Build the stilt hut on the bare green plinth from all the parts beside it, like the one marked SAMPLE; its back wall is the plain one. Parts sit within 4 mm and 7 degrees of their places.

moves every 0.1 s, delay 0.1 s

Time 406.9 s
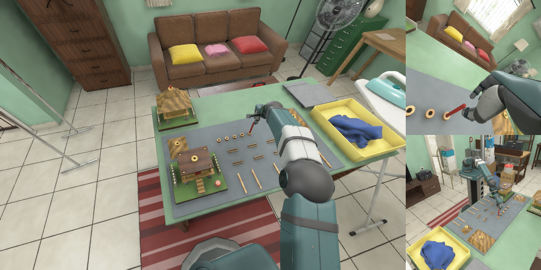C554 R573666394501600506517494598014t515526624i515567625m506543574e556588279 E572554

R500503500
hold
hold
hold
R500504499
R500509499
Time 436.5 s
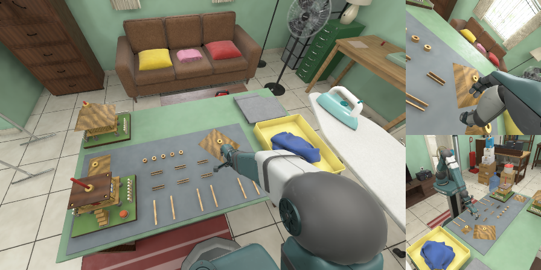C554 R529678340502600501490499600045t515516624i524577625m507577626e540556259 E572554

B501500512
B501500526
R499501500 B500500540
B501500551
B501500562
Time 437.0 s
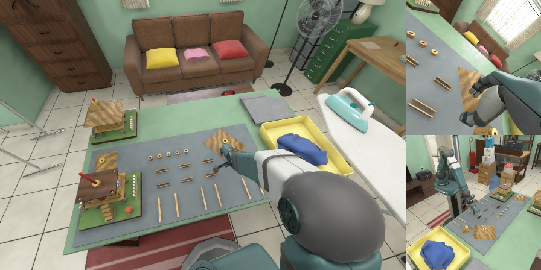C554 R527678340501600501490499600045t515516624i524577625m507577626e537556259 E571554

R500501500 B500500569
R499501500 B500500576
B500500579
B500500581
B500500579
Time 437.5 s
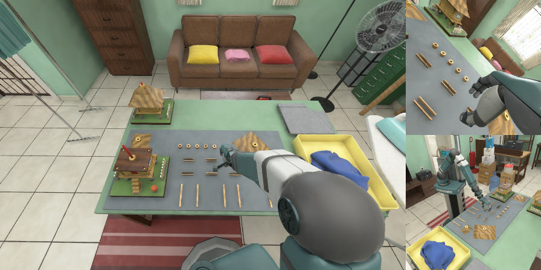C554 R527678340501600501490499600045t515516624i524577625m507577626e537556259 E572554

B500500576
B500500570
B500500561
R500501500 B500500551
B500500539
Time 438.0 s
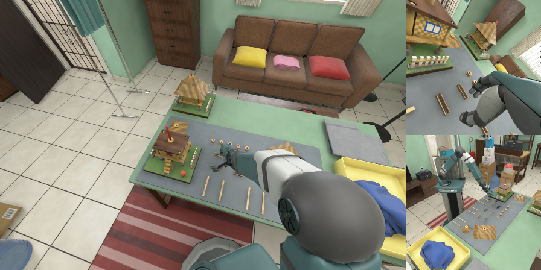C554 R527678340501600501490499600045t515516624i524577625m507577626e537556259 E572554

B500500527
R501501500 B500500513
R502501500
hold
hold
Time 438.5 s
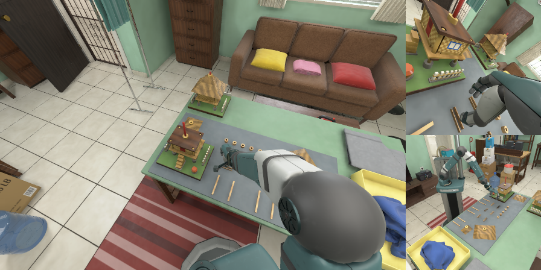C554 R528678340501600501491499600045t515516624i524577625m507577626e538556259 E572554

hold
R505501500500501500500
R513501500500503500500
R526501500500505500500
R537501500500508500500
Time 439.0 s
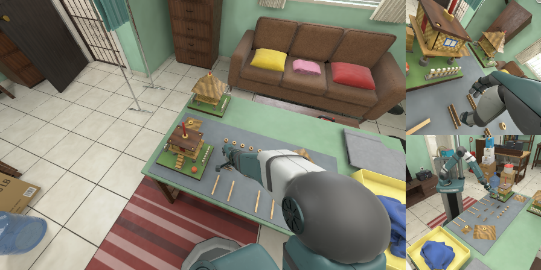C554 R531678340501600501493499600045t515516624i524577625m507577626e539556259 E572554

R548502500500510500500
R555502500500511500500
R558502500500512500500
R557501500500512500500
R558501500500511500500
